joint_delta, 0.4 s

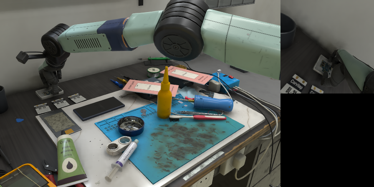R joints -35 81 -32 25 15 44 29, 782 377 756, 0 0 -100, 100 4 0, 23, tips 16 20 106, 17 72 106, 6 44 71, -10 41 63, -22 39 57. Camera -32 592 1159, 71 -53 -46, -60 -80 1

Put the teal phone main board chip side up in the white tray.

R472409498602506494469504t500497500i500503502m500500503r500500502l500500502
